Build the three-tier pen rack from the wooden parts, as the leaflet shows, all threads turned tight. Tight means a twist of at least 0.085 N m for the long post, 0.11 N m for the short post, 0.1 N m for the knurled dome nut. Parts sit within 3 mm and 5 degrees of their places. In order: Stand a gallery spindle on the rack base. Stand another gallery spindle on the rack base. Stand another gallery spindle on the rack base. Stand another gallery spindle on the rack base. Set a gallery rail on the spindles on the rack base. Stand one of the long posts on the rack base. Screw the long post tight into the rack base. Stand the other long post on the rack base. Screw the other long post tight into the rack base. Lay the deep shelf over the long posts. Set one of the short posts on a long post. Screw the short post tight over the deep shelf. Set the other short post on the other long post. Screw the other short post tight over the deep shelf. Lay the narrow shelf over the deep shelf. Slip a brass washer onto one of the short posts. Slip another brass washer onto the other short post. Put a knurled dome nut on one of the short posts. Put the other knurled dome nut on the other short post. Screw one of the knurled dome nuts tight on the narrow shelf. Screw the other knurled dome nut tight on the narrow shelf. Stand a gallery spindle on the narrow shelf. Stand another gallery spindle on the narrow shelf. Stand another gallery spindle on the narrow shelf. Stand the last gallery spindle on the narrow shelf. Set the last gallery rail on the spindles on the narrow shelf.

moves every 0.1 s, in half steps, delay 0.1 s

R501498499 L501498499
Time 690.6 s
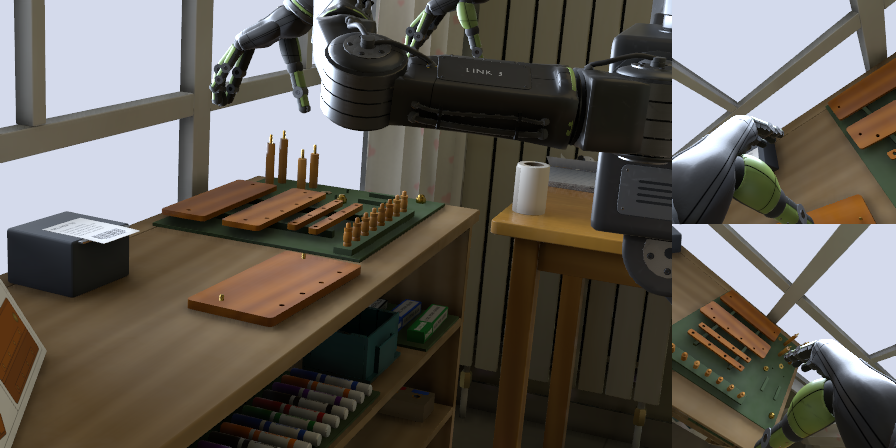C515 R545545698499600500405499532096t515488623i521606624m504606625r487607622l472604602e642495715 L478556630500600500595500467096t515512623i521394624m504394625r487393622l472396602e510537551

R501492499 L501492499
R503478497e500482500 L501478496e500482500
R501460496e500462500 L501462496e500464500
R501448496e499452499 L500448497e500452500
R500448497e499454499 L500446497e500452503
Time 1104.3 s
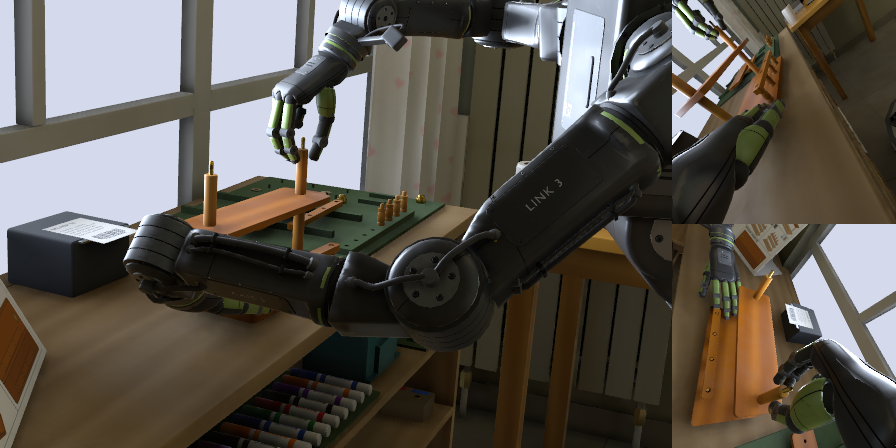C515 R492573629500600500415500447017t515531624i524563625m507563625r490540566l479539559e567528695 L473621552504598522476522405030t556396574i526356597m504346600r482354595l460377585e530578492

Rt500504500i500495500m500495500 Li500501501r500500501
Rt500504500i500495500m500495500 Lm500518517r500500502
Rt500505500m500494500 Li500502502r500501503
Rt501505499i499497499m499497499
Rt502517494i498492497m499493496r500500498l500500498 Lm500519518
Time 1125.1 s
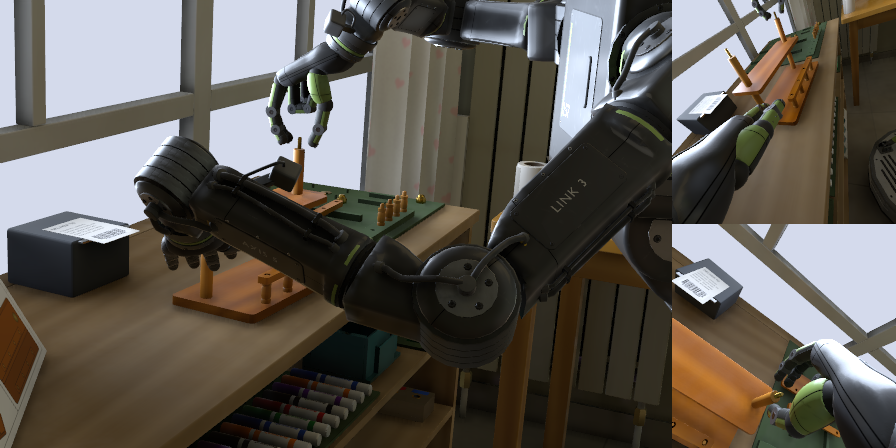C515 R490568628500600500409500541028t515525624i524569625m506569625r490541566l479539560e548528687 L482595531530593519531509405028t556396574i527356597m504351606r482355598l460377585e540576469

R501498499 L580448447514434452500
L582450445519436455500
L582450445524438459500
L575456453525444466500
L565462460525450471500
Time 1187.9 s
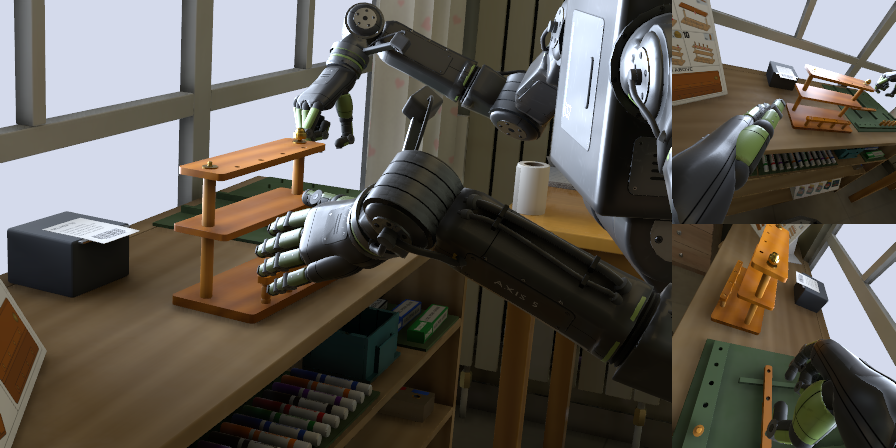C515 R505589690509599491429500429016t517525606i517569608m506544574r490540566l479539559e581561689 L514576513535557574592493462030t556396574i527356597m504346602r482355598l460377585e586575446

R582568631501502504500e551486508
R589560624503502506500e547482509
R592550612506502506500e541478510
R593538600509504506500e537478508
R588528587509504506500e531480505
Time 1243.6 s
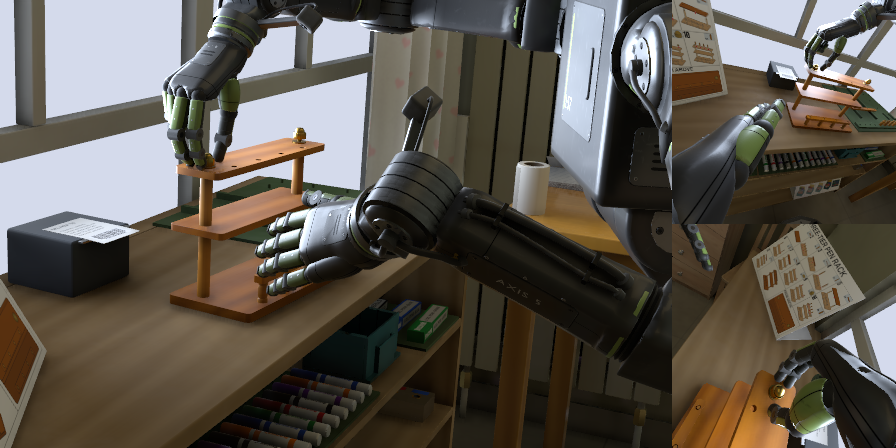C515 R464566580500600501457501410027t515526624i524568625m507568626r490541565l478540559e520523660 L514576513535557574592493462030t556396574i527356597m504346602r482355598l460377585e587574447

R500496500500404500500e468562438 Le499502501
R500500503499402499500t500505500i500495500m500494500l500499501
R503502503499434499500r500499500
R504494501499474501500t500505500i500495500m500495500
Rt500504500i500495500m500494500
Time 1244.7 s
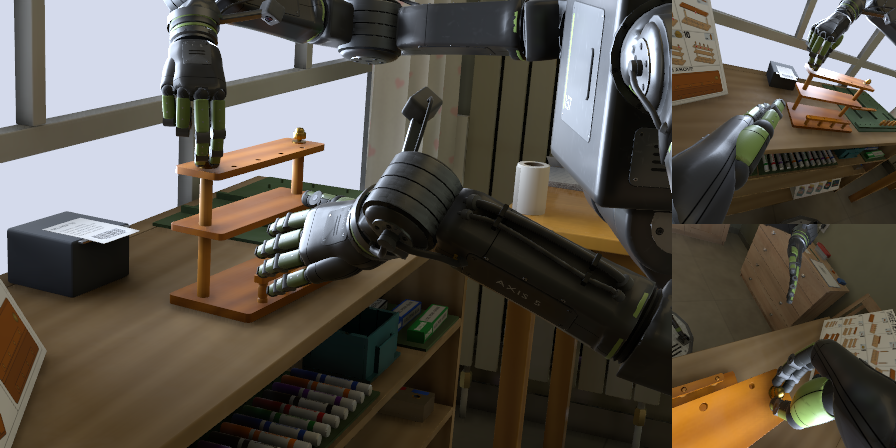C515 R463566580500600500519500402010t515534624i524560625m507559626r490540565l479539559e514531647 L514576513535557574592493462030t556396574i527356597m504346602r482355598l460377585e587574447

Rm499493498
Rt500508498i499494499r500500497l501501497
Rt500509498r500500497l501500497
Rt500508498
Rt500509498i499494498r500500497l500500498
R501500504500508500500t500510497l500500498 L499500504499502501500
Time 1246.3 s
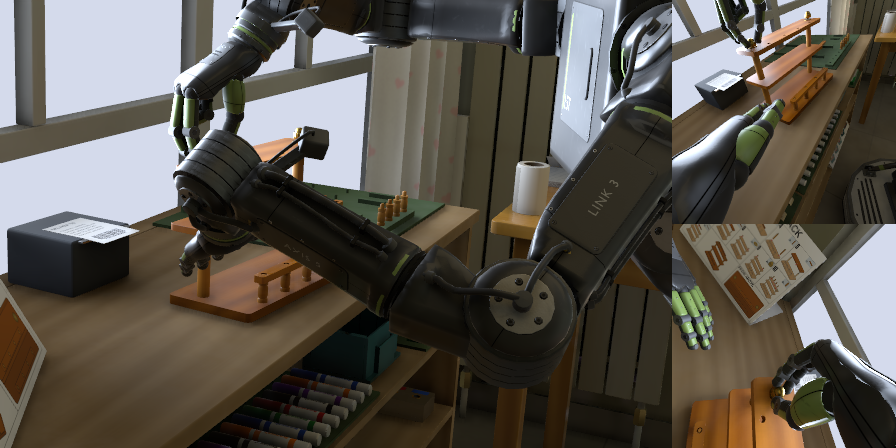C515 R465566580500600500406500465009t515535624i524560626m506559626r490542556l478542551e518526657 L484595530533593519532508406030t556396574i527356597m504346602r482355598l460377585e537574472

R506500497501604501500 L438558563506568551500
R506500497503606500500 L455556565510560544500
R506500497503594500500t501506498i499495498m500496498r500501500e468480415 L475552562509544534500
R506498497503554500500t500502500i500499500m500499500r500501500e484468451 L495538551506522520500
R504498499503504500500t500499500i500502500m500502500r500499500e499466493 L507522535
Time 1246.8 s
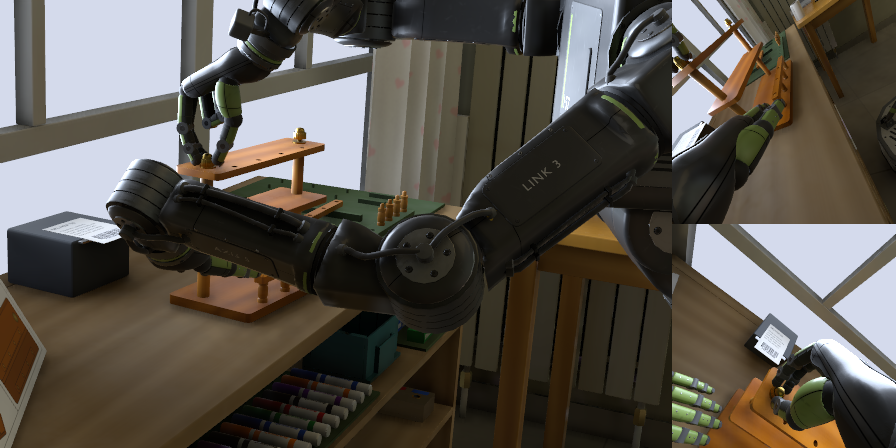C515 R465566579500600500413500550009t514535624i524559625m506559626r490542556l478542550e511522639 L470610547505599515477516404030t556396574i527356597m504346602r482355598l460377585e527572490

R503498503501454499500t501497500i500504500m500504500r500499500e513474538 L509510520
R500500506499418499500t501493500i500507500m500508500r500499501l500500501e525502569
R497500506499402499500t501491500i499508499m500509499r500500504l500498503
R497500506499400499500t500494500i500505499r500499504l501497504
R499498504499400499500i500501500m500502500r500499507l500499504
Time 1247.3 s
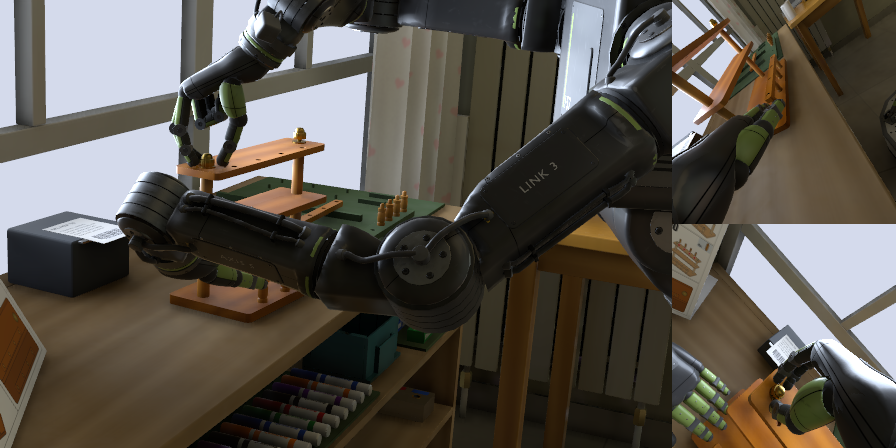C515 R464566580501600501401501486027t515526624i524568625m506569625r490541559l478540553e517522655 L470612550503599516476516404030t556396574i527356597m504346602r482355598l460377585e528573491

R499496501499412501500m500499500l500499503
R500496500499448501500r500500504l500500502
Rr500500502
Rr500500502l501500502
hold
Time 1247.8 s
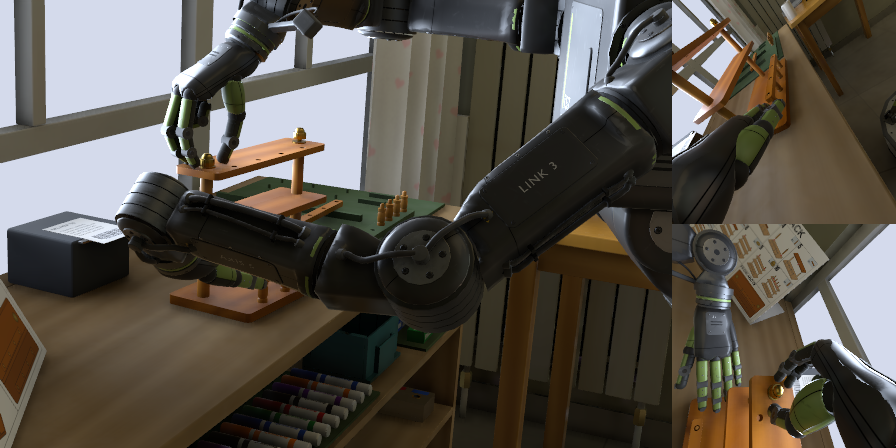C515 R464566580500600501415500447027t515526624i524567626m506568625r490540565l478539556e520524661 L470612550503599516476516404030t556396574i527356597m504346602r482355598l460377585e528573491

hold
Rl500500502
hold
R503498497
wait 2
R506496497 L506512503
R508496494 L509526508
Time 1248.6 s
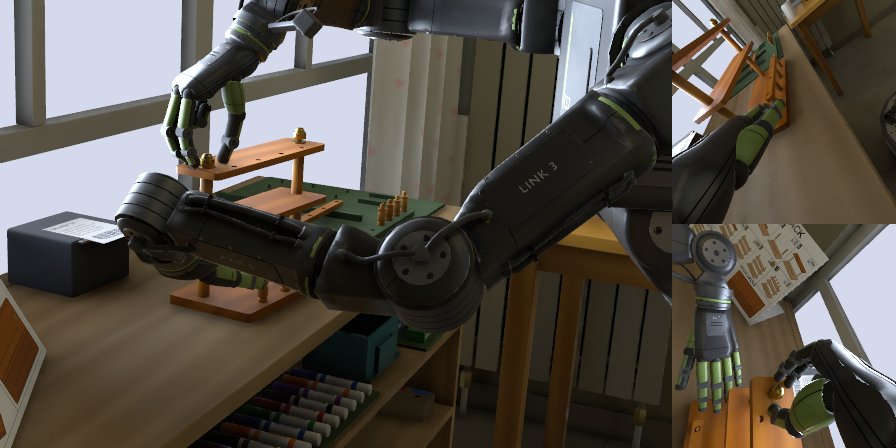C515 R464566580500600500415500447027t515526624i524567626m506568625r490540566l479539559e520524661 L471613550503599516476516404030t556396574i527356597m504346602r482355598l460377585e528573491

L507532507
R503498497 L504530501
L503532500
L503532500m500501501
L504526499
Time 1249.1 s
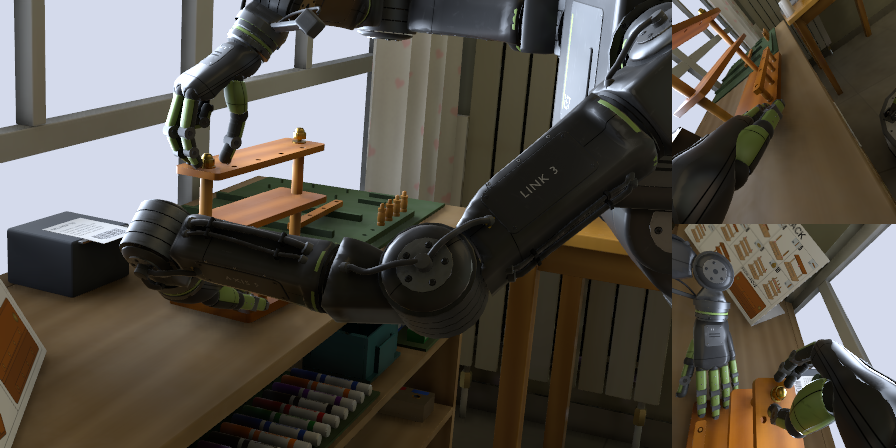C515 R465566579500600500415500447027t515526624i524567626m506568625r490540566l479539559e520524660 L471620551503598518476518404032t556396574i528355595m505343598r483354596l460377585e529575493

Rt500503501i500494500m500495500 Li499502502m500505506
Lm500506507r500503504
Rt500504500i500494500m500495500 Li499504504m500507508r500504505
Rt500505500i500494500m500495500 Li499504505m500506507
Rt500505500i500494500m500495500 Li499503504m500508510
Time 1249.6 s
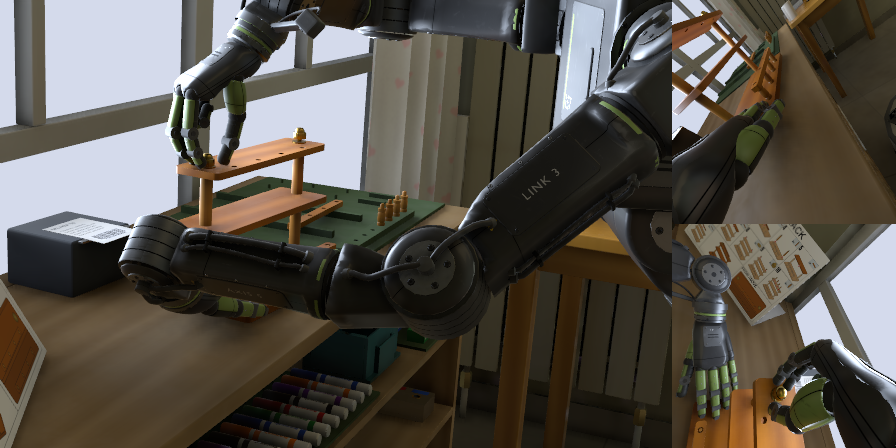C515 R465566579500600500415500447018t515529624i524561626m506563625r490540566l479539559e520524660 L471621552503598520476521405033t556396574i527354593m504342596r482353594l460377585e529576493

Rt500505500i500494500m500500499 Li499503504m500509510r500505506
Rt500505500i499499500m500501500 Li499504506m500510511
Rt500501499i499497499m500498499 Li499505506m500509510r500506506
Rt501511496i498492497m500492497r500500499l500500499 Li499506507m500508509
Rt502519493i498487495m499487495r500500497l501500497 Li499504505m500508509r500506506
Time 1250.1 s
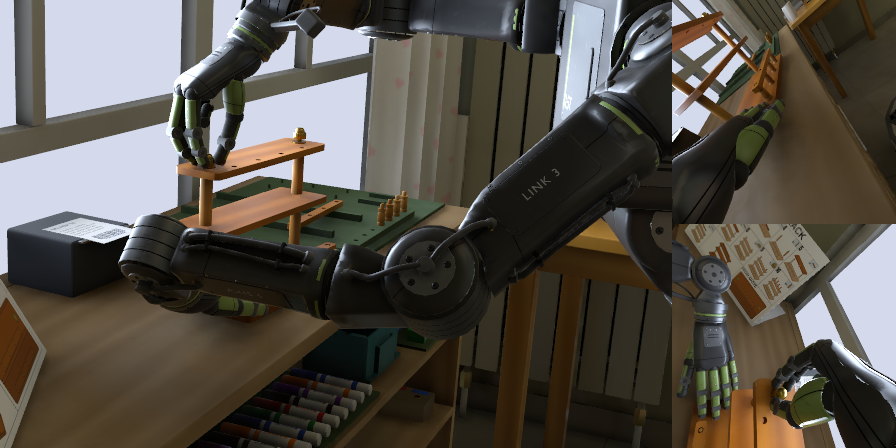C515 R465566579500600500415500447011t515534624i524558626m506562626r490540566l479539559e520524660 L471621552503598521476521405032t556396574i527355595m504344598r482354596l460377585e529576493

Rt502521492i497486495m499487495 Li499505506m500508510
Rt502523491m499486494r500500497 Li499505505m500509510r500506506
Rt503525489i497489495m500485493r500500497l500500498 Li499504505m500510511r500506507
Rt503526488i497488494m500484492l500500498 Li499504505m500512513
Ri497487494m499483492r500500497l500500498 Li499506506
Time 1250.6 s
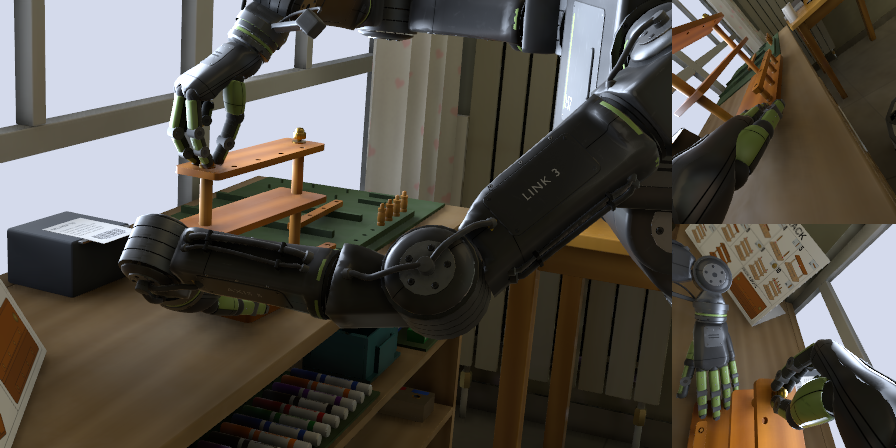C515 R465566579500600500415500447006t515537624i524554625m507561625r491540562l479539556e520524660 L471621552503598521476521405032t556396574i527355596m504344599r482355597l460377585e529576493

Rt502521491i498490496m498486494 Lm500512513
Rt500508497i499496499m499494498r499500500 Li500505504m500513513
Rt500499500i500501500m501501500r500500502l500500501 Li499505505
Rt500496500i500503500m501503500 Li499505505m500513513
Rt500495500i500505499m501505499 Lm500513513
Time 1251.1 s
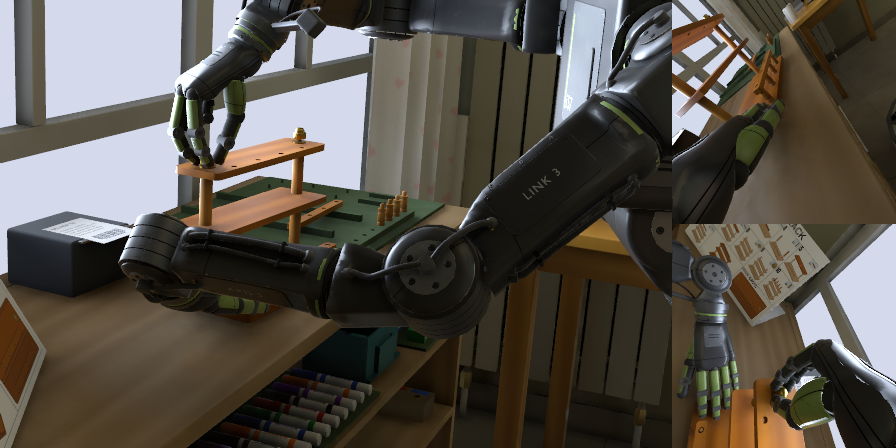C515 R465566579500600500415500447008t516535624i525555625m506562626r490540561l479539555e520524660 L471620552503598522476522405030t556396574i527357597m504345600r482356598l460377585e529576493

Rt499491500i500513500m500508499r500500502l500500502
Rt499493501i500514500 Li500505505r500504505
Ri498512500m500501500r500500502l501499502 Lm500514514
Ri499502500r500500502l500500502 Lr500504504
Lr500503504
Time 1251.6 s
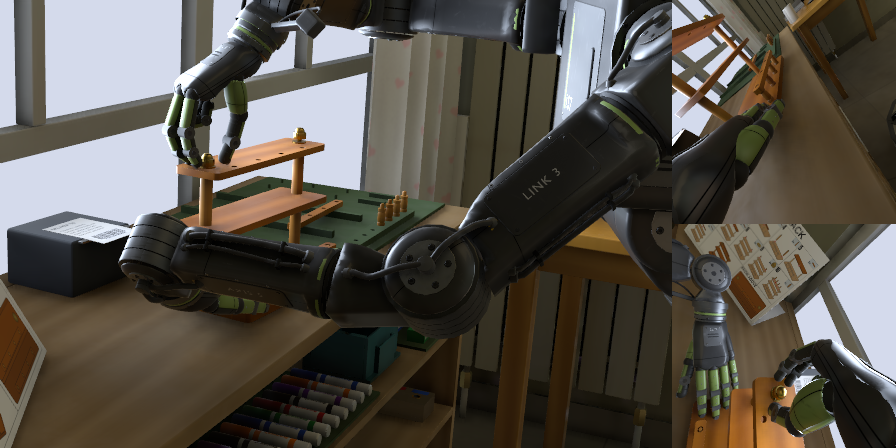C515 R465566579500600500415500447028t515527624i524571625m507569625r491540564l479539557e520524660 L471620552503598522476522405030t556396574i527357597m504346601r482356599l460377585e529576493

Ri500497501r499500502l500500502 Lm500514514
Li499504505
Lm500515514r500506506
Lr500507507
Lr500506506
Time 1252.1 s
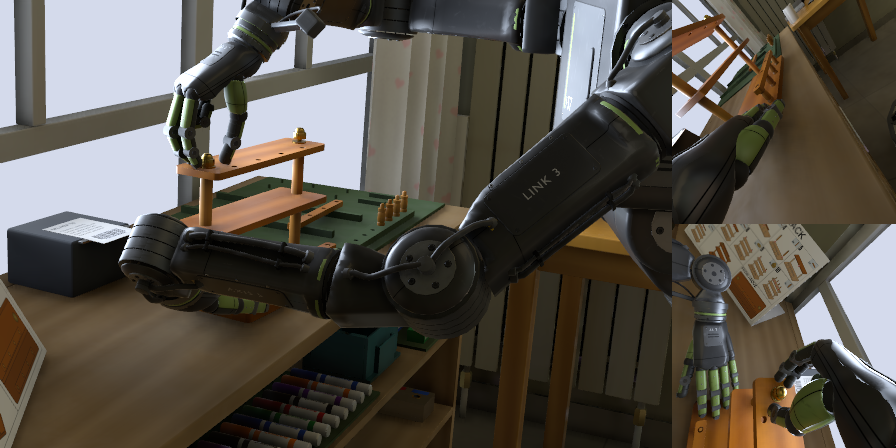C515 R465566579500600500415500447026t515526624i523568626m507568625r490540566l479539560e520524660 L471620552503597522476522405029t556396574i527357598m505346601r482356599l460377585e529576493

R500500500 Lm500515514r500504503
R497500500 Lr500503502
R496502501t500505500i500494500m500495500
Li499503504r500502502
Rt500505500i500494500 Lr500501501
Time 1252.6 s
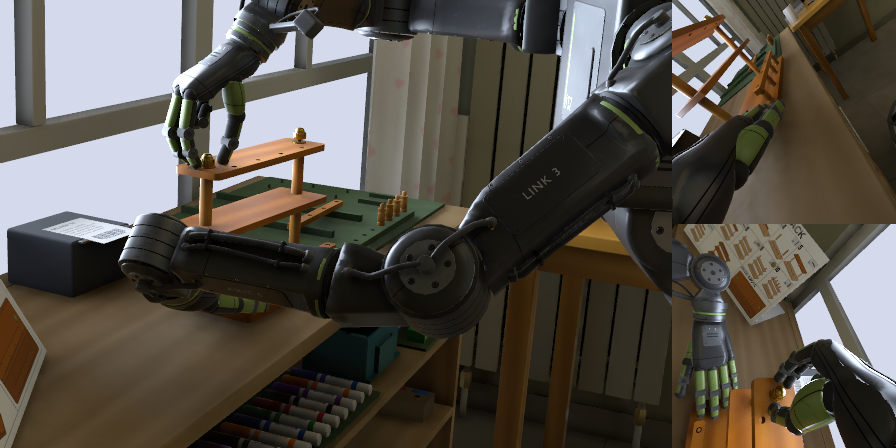C515 R464566579500600500415500447019t515530624i524564626m507564625r490540566l479539560e520524660 L471620552503597522476522405030t556396574i527357598m504346601r482357598l460377585e529576493

Rt500505500i500493499m500495500 Li499503503
Rt500504500i500493499m500495500 Li500502502
Rt500502500i500494500
Ri500499500m499500500 Li500503503m500516515
Rt501512496i499495498m499496498r500500499l500500499
Rt502523491i498490495m499491495r500500497l501500497
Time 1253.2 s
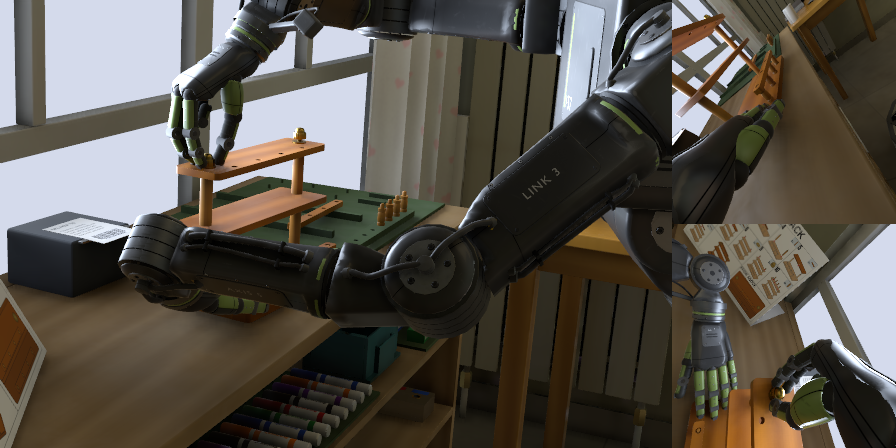C515 R464566579500600500415500447012t515533625i524559626m506560625r490540566l479539559e520524660 L471620552504598522476522405030t556396574i527357597m504346601r482356598l460377585e529576493

Rt504530486i497485493m499486493 Lr500502503
Rt504528488i497484494r500500497 Lm500517516
Rt504525489i497485494m500490495r500500497l501501497 Lr500503503
Rt505525490i496484494m501493497 Lr500502502
Rt505527488i496483493r500500497
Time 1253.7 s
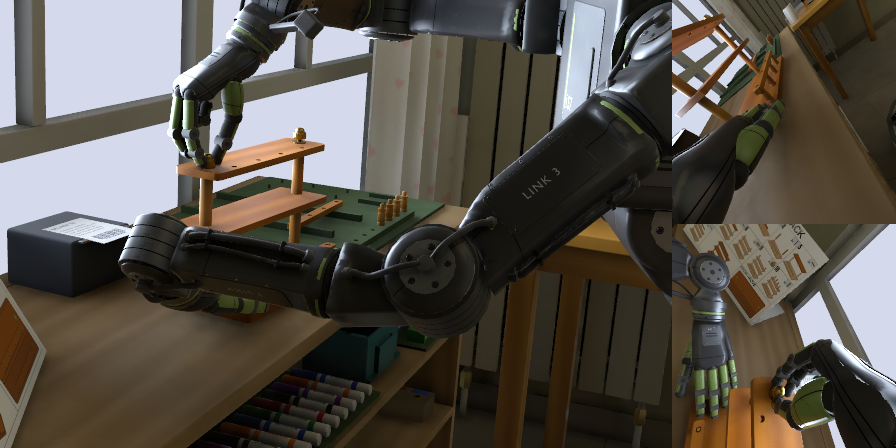C515 R464566580500600500415500447006t514536624i524559625m506555623r490540561l479540555e520524660 L471620552503598522476522405030t556396574i527357597m505346601r482356598l460377585e529576493

Rr500501497l500500498
R503498497500506500500l500500498 Lm499518516
R503498497500520500500e496490493
R501498496500532500500t506526489r500501498l500501498 Lm499518517r499501502
R501498496500538500500
R503498494500538500500 Li499502502
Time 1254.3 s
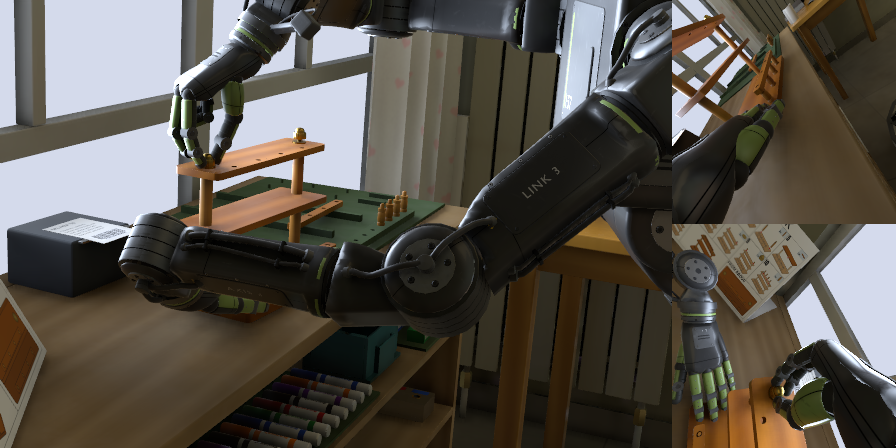C515 R464566580500600500407500462005t512537623i525559625m506556624r490541557l479540552e519523659 L471620552503598522476522405030t556396574i527357597m504346601r482355598l460377585e529575493

R503498494500538500500t509526488i495483493m499492496r500501499l500501499 Lm499519517r500503503
R501498496500538500500 Lm499518517r501504504
R500498494500538500500
R500498494500538500500 Li500502502m499519517r500501500
R500498494500538500500e486490469
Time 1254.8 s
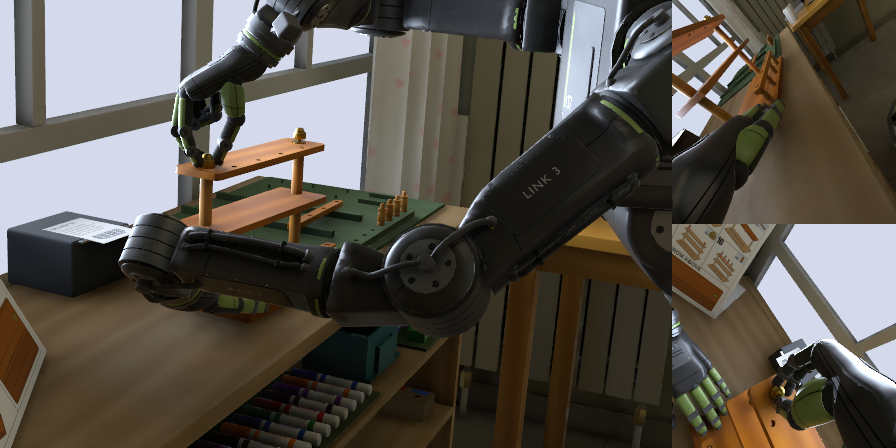C515 R464566580500600500400500496006t512537623i524559626m505556624r490542556l478542551e516522652 L471620552503597522476522405030t556396574i526357597m504346601r482356599l460377585e529575493

R500498494500532500500
Li500502503m500518516
R499498496500506500500t510526488i497481492m500493497r499501499 Lr501500501
Li500502502m500519516
Li500502502m500519517
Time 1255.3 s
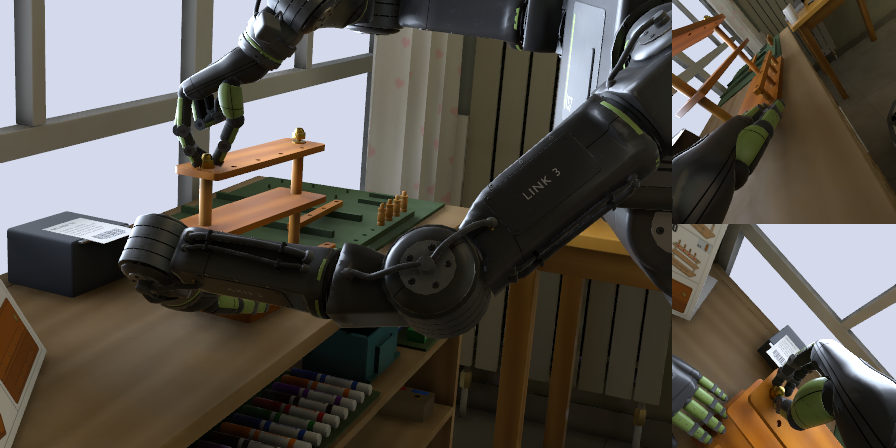C515 R464567579500600500401500514005t512537623i526558625m505556624r490543556l478542551e514521649 L471620552503597522476522405030t556396574i527357597m504346601r482355598l460377585e529576493

R500498494500506500500
R500498494500520500500 Lm500519517
R500496494500532500500t511526488i494481491 Lm500520517
R499496493500538500500 Lr500501500
R499496493501532501500
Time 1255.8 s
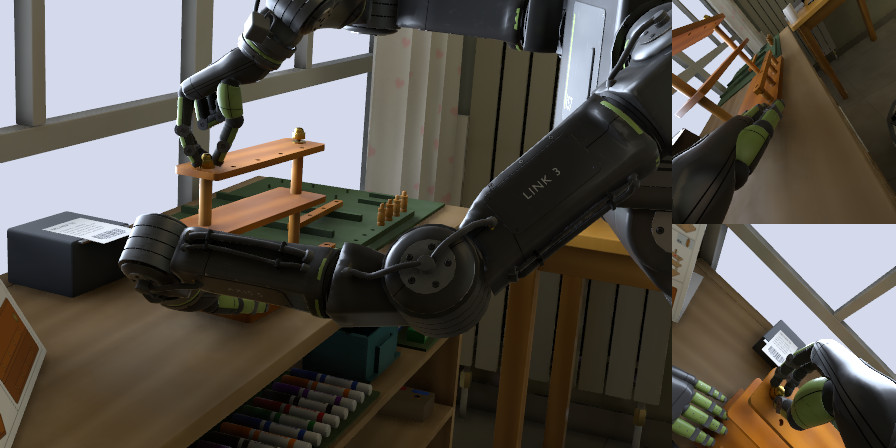C515 R464567579500600500406500534005t511537623i526558625m506556624r490543556l478542551e512521644 L471620552503597522476522405030t556396574i527357597m505346601r483355598l460377585e529576493

Lm499520518
R499496496499506501500t514526488 L504520493r500501502
hold
Rt515526488i494481491
R499496496500506500500 Lm500521518r499500500
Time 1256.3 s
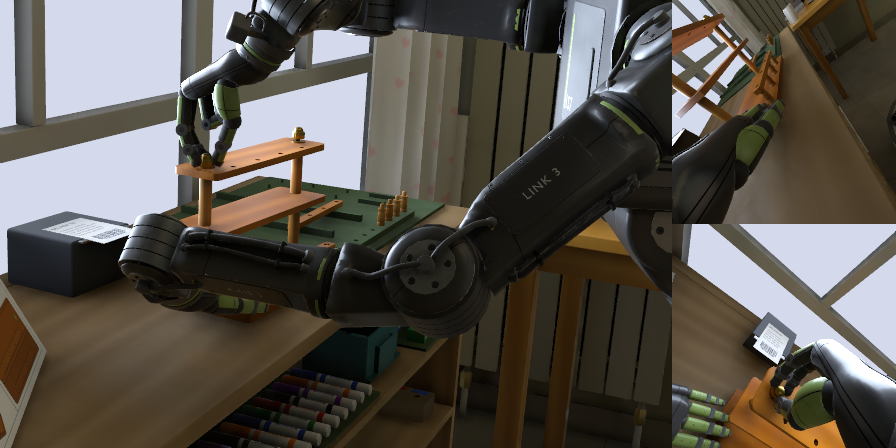C515 R464567579500600500409500541004t511537623i526557625m506556624r490543556l478542551e511522642 L471620552503597522476522405030t556396574i527357597m504346601r483355598l460377585e529576493

R499496496500520500500
R497496494499532501500t514526488i489479490m500497499e491492469
R497496494499538501500t515526488i489479489m500501501e491478463 Lm500521519
R496496496501532501500 Li500501502
R497496497501518501500t510526488i494479490m501501501e497488483
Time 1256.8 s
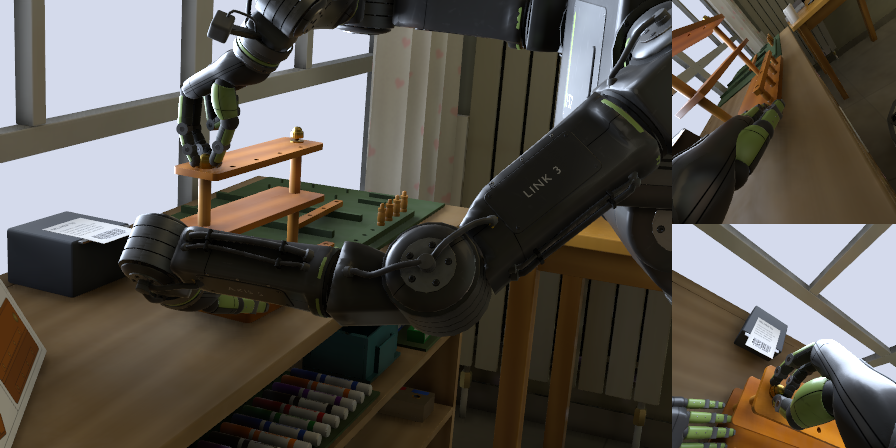C515 R465567579500600500420500561003t518538623i525560626m505551622r490543556l478542551e510519635 L471620552503597522476522405030t556396574i526357597m504346601r482355597l460377585e529576493

R496498499 Lr501500500
Rt503523489i498478491m501505503
Rt500523489i505476491m501508504 Li500505505
Rt499520491i504477491m501507503 Li501502501m501521518
Rt499509497i498490497m500501501 Li501504504m501521518
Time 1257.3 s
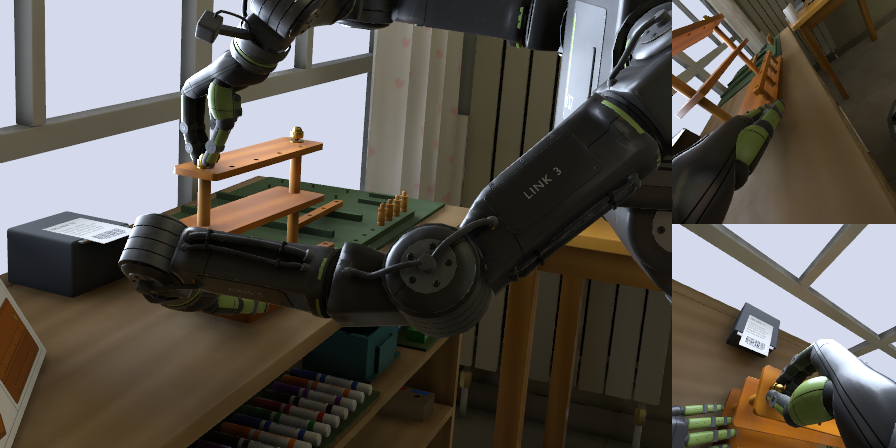C515 R465566579500600501423499564002t524539623i524563626m505549621r490543556l478542551e510518634 L471620552503597522477522405030t556396574i526357598m504346602r483355597l460377585e529575493

R496498499500496500500t500499500i491501499m500499499e501488501 Li501501500
R494498500499462499500t500497500i492503500m500501500e510474532 Lm501521518
R496500499499418499500t500496499i495504499m500505500
R499498501497394500500t496490500i500508499m500517503r500499504l500499503 Lm501522518
R499500501497388500500t493490501i503509499m501522506r500499503 Li500500501
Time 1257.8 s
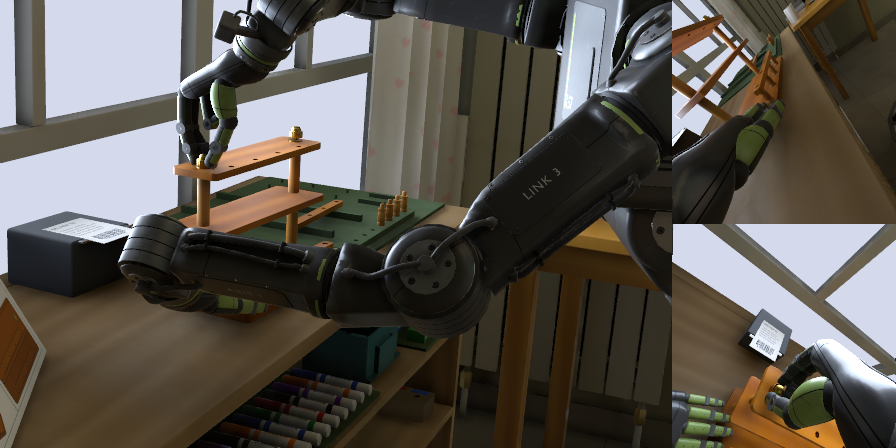C515 R464566579501600501405500530007t524535623i516566626m505547618r490543556l478542551e514516647 L471620552503597522477522405030t556396574i527357597m504346602r483355597l460377585e529576493

R499500501499390501500t493493501i505506500m501526508r500498507l501498506
R499502499500394500500i505497500m502524507r500499504l501499503
R500498500499420501500i503494501m501505502 Li500501501
R500498500497462500500t499500500i502493500m500496500r500500502l500500502
Rt499500500i502497500m500493500 Lm501522519
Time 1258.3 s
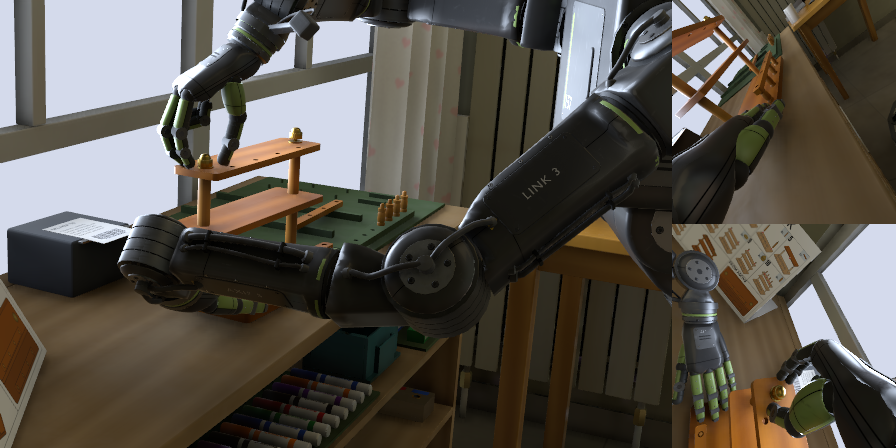C515 R464566579500600500414500448030t516526624i522569626m506574626r490541562l478540556e520520660 L471620552503597522477522405030t556396574i527356597m504346601r483355597l460377585e529576493

Rm500494499r500500502
Rm500496500r500500502l501500502 Li499501501
Rm500498500
R501496501m500501500r500500502
Rt499503500i500495500m500495500
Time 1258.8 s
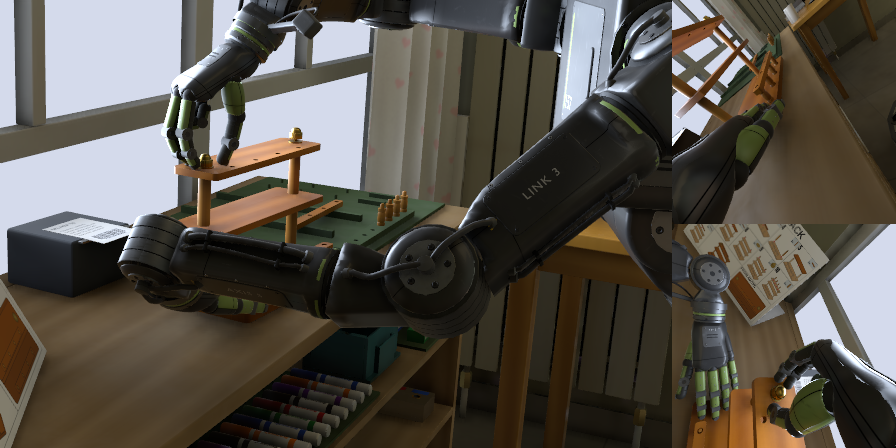C515 R464566579500600500415500447025t516526624i524567625m506566625r490541565l479539559e520520660 L471620552503597522477522405030t556396574i527356596m504346601r483355597l460377585e529576493

Rt499504500 Lm501523520
Ri500495500
Rt500504501i500495500m500495500 Li499501502
R501498499500498500500i500499500m500495500
Rt500504500m500494499
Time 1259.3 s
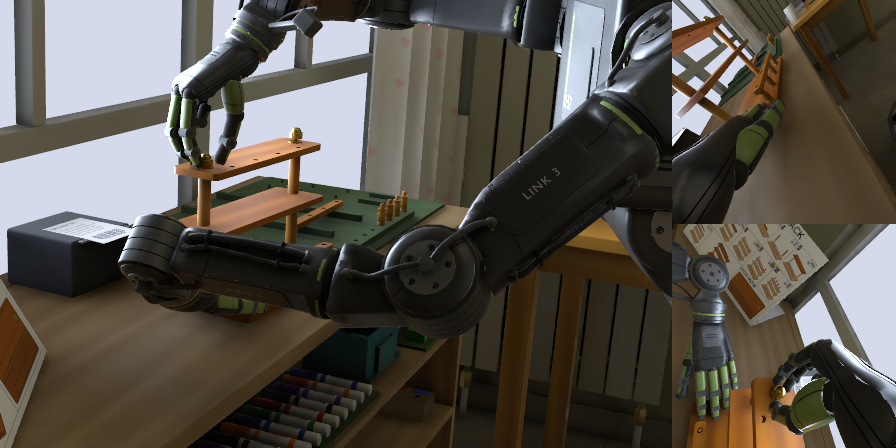C515 R464566579500600500415500447015t515531625i524561626m506560626r490541566l479539559e520520660 L471620552503597522477522405030t556396574i526356597m504346601r483355597l460377585e529576493

Rt500506499m500500499 Li500501500
Rt500506500 Li500501501
Rt500501500i500499500m500498499 Li500501500m501524520
Rt501509497i499493498m500491497r500500499l500500499 Li500502502
Rt502518493i498488496m499487495r500500497l500500497
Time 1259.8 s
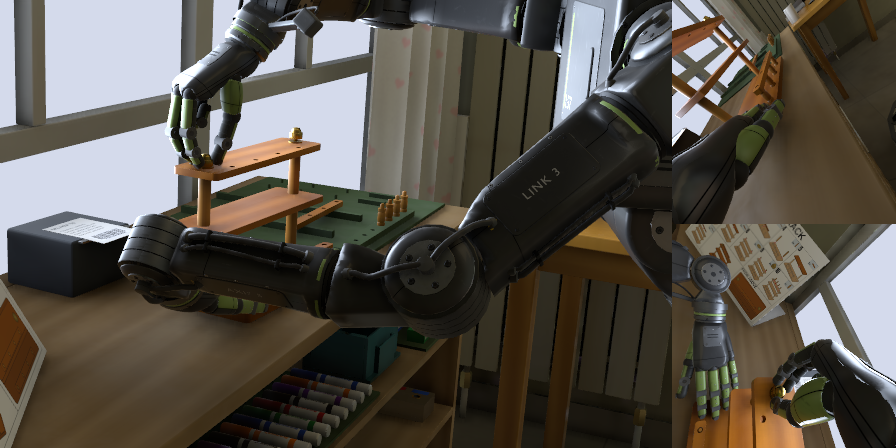C515 R464566579500600500415500447011t515535625i524562626m506560626r490541566l479539559e520520660 L471620552503597522477522405030t556396574i526357597m504346601r483355597l460377585e529576493

Rt502517494i498490497m499488495
Rt502519492m499487494r500500497
Ri498492497r500500497l501501498
Rl501501498
R501500501r500500497l501501498
Rr500501497l500500498 Li500502502
R501500501500510500500
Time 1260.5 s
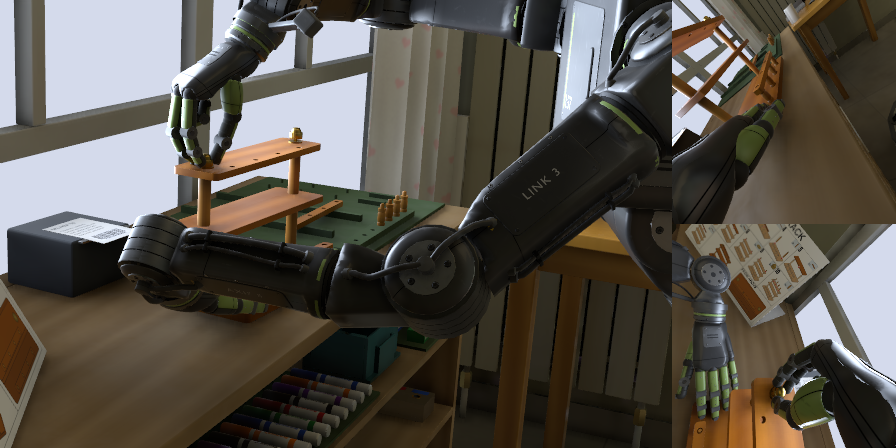C515 R464566579500600500415500447009t514536624i523560625m506560626r490541560l479541554e520520661 L471620552503597522477522405030t556396574i526357597m504346601r483355597l460377585e529576493

R501498501500524500500t503521492i498490496m499486493r500501497l500500498e494488489 Lm501525520
R503498500500534500500t504524490i498488495m499484492l500501498 Li500502503
R501498501501538499500t505526488i498487495m499483491r500501498
R501498501501538499500t506523490i498490496m500484492r500501498l500501499
R501498501501538501500t507524490i498489496m500483492 Li501501501
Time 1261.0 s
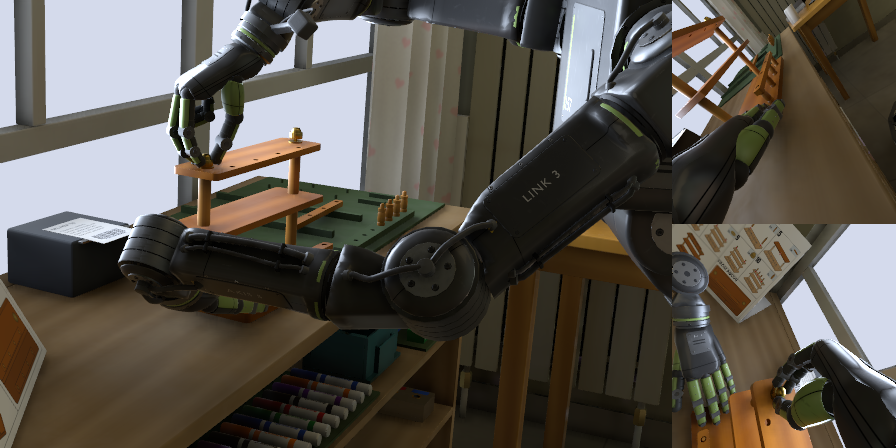C515 R464566579500600500405500469007t512537623i524559625m506560626r490542557l478541552e518518657 L471620552503597523477523405029t556396574i526357598m504347602r483355597l460377585e529576493

R501498501501538501500t508525489i497488495m499482491r500501499
R503498500500538500500t509526489 Lm501524520
R503498500500530500500
Rt509522491i497488496m499488494
R501498499500504500500t510523490i497486495m500488493 Li500500501m501524520
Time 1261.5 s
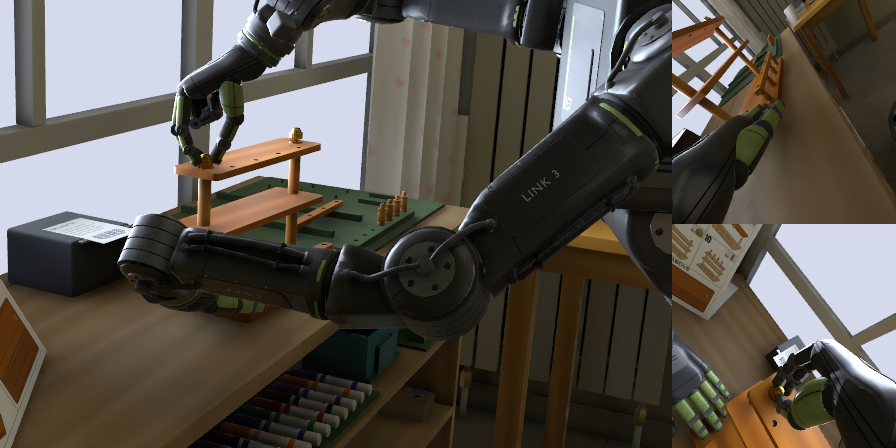C515 R464566579499600500400499499005t511538623i524560625m506556625r490543556l478542551e516517652 L471620552503597522477523405029t556396574i527357598m504347602r483355597l460377585e529576493

Rt510524489i497485494m500487493
Rt511524489
R501500496500508500500 Li500501500m501524520
R501500496500522500500 Li500500499
R503500494500534500500e487488468
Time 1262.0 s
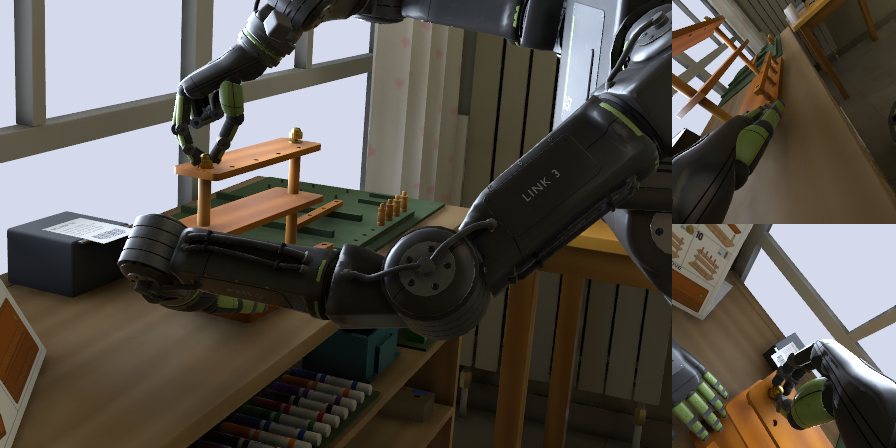C515 R464566579499600500400499504005t512538623i525560625m507557625r490543556l478542551e515517651 L471620552503597522477523405030t556396574i527357597m504347602r483355597l460377585e529576493

R501500493500538500500 Li500501500
R501500493500530500500t513523490m498485492 Li500500501
R501500496
R501500496500504500500
Li499500500
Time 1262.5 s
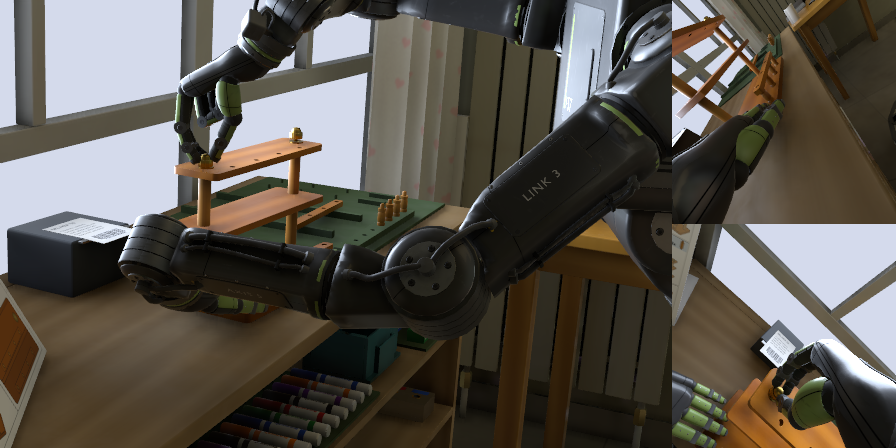C515 R464566579499600500404499527002t510540622i524559625m506556625r490543556l478542551e513515645 L471620552503597522477523405030t556396574i527356597m504346602r483355597l460377585e529576493

Rt514521491i497487495m500487493 Li500500499
R501506496499508499500t505518492i498490497m500494497 Lm501524519
R500506494499522499500t503513496i498492498m500497499r500500501 Li500501500
R499508493501532499500t502507498i498495499m500499500r500499502l501499501
R500508492501536499500t503501500i499498499m500501500r500499503l501499502
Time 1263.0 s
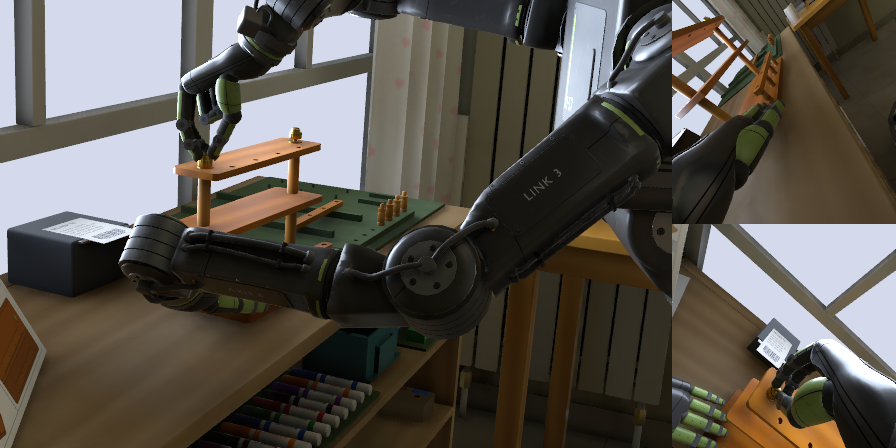C515 R464565579499600500409499541000t512542622i524557625m506551623r490543557l478542551e512515642 L471620552503597522477523405029t556396574i527357597m504347602r483355597l460377585e529576493

R501508493499530499500t503501500i499499500m500501501r500499503l501499503 Lm502523519
R500508494499516499500r500499503l500499503
Rm501500500r500499503
Rl500499502
hold
